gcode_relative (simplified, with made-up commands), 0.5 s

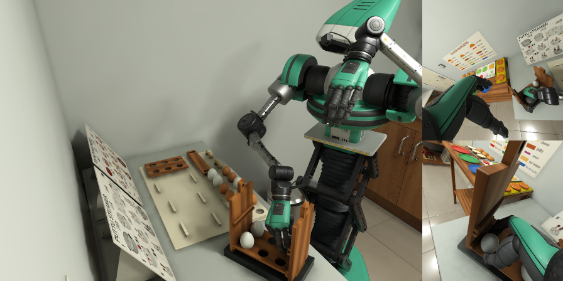R 540 65 84, -9 26 -96, 97 24 -3, 42, tips 14 18 124, 24 74 125, 6 76 125, -10 42 56, -22 42 51. L 457 125 512, 0 0 -100, -100 0 0, 96, tips 15 12 123, 21 -106 124, 4 -106 125, -13 -107 122, -28 -104 102. Base. Camera 1245 402 829, -66 -61 -44, -66 75 -4

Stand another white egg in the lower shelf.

T1 G91 G1 X0.0 Y0.0 Z0.0 A0.0 B0.0 C0.0 S49.6
T1 M100 (thumb) 0.9 -1.7 0.0
T1 M100 (index) 0.0 2.1 0.0
T1 M100 (middle) 0.0 1.2 0.0
T1 M100 (ring) 0.3 -2.1 8.9
T1 M100 (little) -0.2 -1.2 6.0
